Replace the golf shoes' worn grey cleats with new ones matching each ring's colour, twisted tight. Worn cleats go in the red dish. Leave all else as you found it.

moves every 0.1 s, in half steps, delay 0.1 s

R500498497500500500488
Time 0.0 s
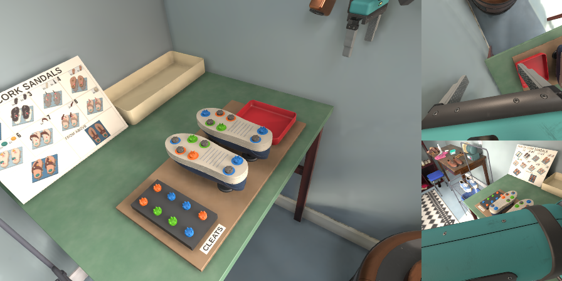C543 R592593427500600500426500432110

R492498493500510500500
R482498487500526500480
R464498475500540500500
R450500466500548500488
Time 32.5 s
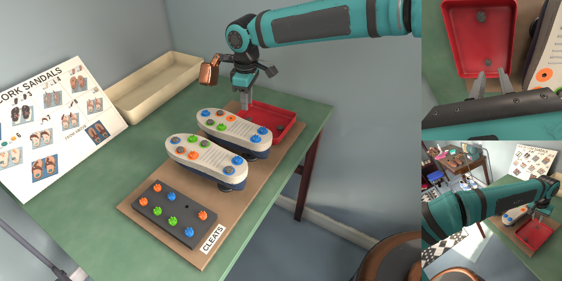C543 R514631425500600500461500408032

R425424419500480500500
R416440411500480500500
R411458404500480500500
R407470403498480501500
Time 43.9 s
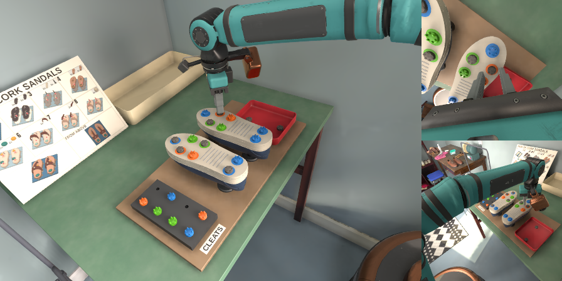C543 R493624411500600500484500599032

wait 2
R504510499
R506520501
R506524501
R503520500
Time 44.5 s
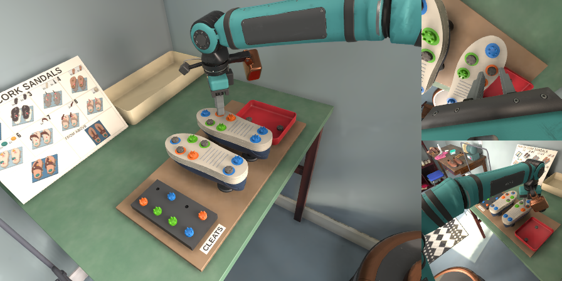C543 R493627412500600500484500599032

hold
hold
hold
R503498500500500500468
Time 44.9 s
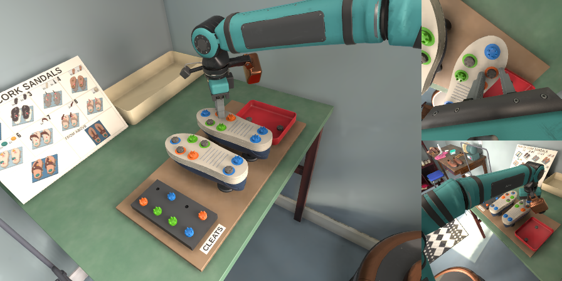C543 R493628412500600500484500599032

hold
hold
hold
R503498500500496500500
R503496500500474500500
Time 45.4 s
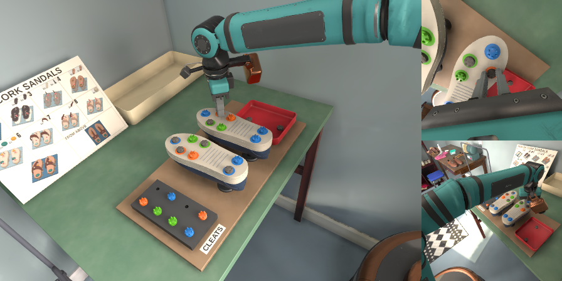C543 R493628412500600500484500599019

R503496500500444500500
R503496500500408500500
R503496500500384500500
R502494499500370500500
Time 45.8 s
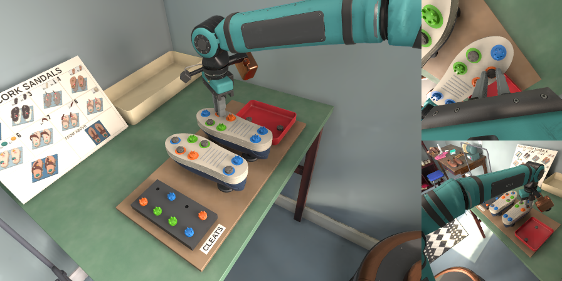C543 R493628412500600500451500587019

R502494499500366500500
R502494499500364500500
R503494500498364501500
R503494500498364501500
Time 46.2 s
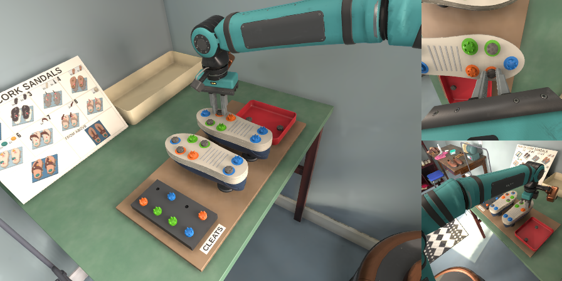C543 R493628412500600500404500527019

R504494499500364500500
R504494499500364500500
R504494499500364500500
R504492499499366498500
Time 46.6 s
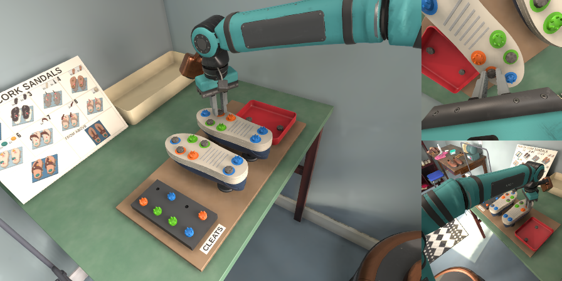C543 R493628412500600500414500449019

R504492499500366500500
R504492499500364500500
R504492499500366500500
R504492499499376498500
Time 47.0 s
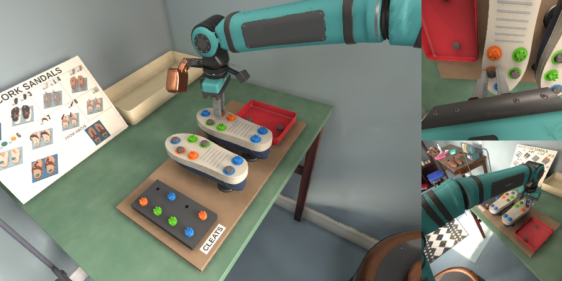C543 R493628412499600500486500401019

R506490501499392498500
R506490501500428500500
R506492501500462500500
hold
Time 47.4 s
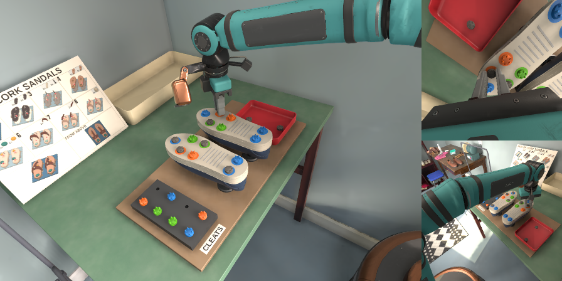C543 R494627412500600500533500406019

R500500500
hold
hold
hold
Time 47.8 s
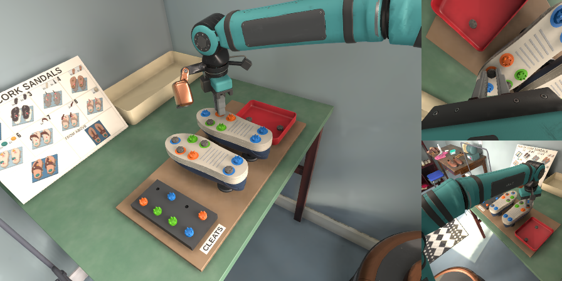C543 R493627412500600500536500407019

R503484500
R504470502500502500500
R514452504500514500500
R526444510500528500500
R551450519500538500500
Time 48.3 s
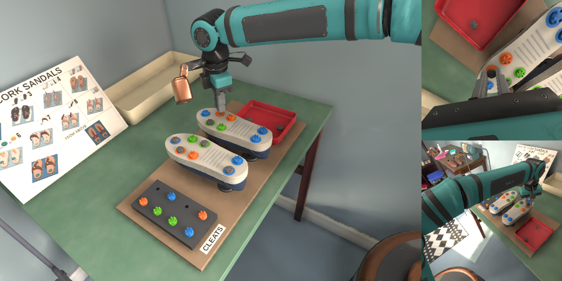C543 R494622412500600500532500405019

R572464530500540500500
R588480537500540500500
R594494541502542499500
R590516539502542499500
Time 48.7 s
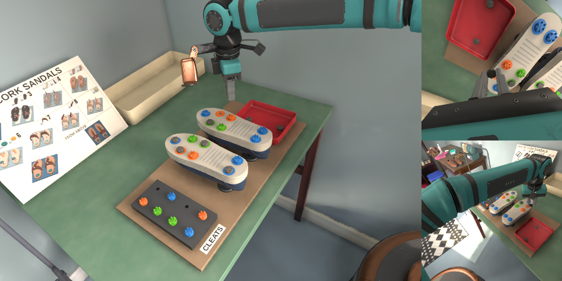C543 R504617416500600500512500401019

R583538534502542499500
R568560528500540500500
R553578522500540500500
R537590514500542500500
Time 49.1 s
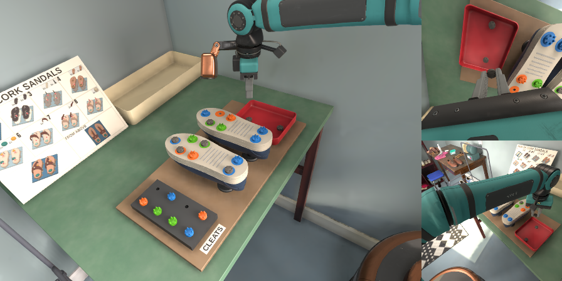C543 R518622422500600500487500401019

R525594509502542499500
R514590504502542499500
R507582502501538502500
R503568500501526502500
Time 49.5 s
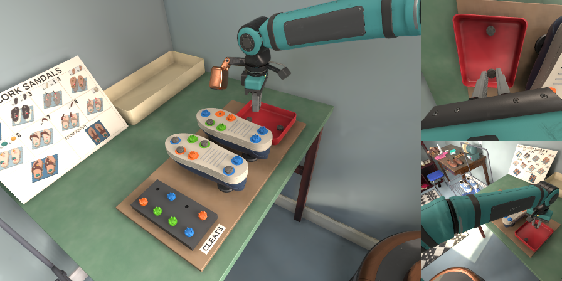C543 R523638425501600500463500407019

R502552499
R502534499500504500500
R502518499500502500510
R502506499500500500508
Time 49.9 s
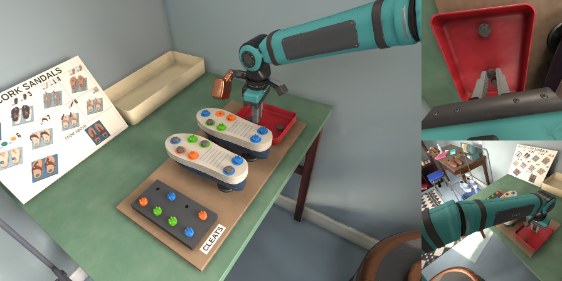C543 R523649425500600500453500412019

hold
hold
hold
hold
hold
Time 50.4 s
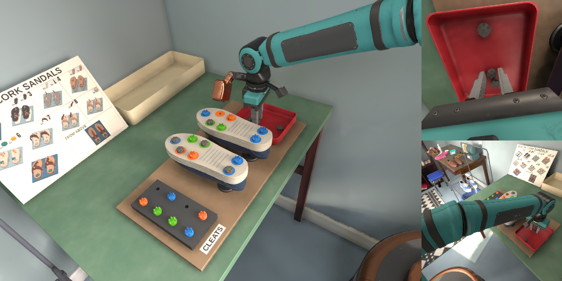C543 R523650425500600500453500412027

hold
hold
R500498497
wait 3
R502480499
R502460499
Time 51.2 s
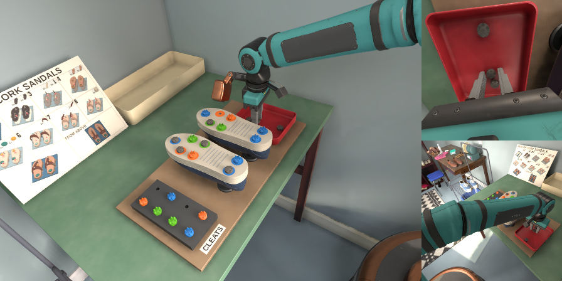C543 R523650424500600500453500412027

R499432496
R497412490500498500500
R489396473
R480386455500496500505
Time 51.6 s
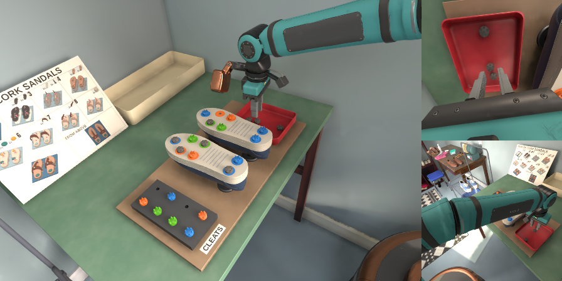C543 R523639423500600500453500412027

R468392431500496500500
R460404411500496500500
R453426396500496500500
R448442386500496500500
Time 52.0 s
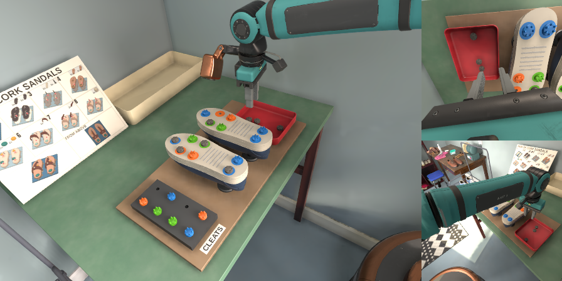C543 R517621412500600500455500411032

R445460380498496501500
R443472377498496501500
R442480375498496501500
R442488375500496500500
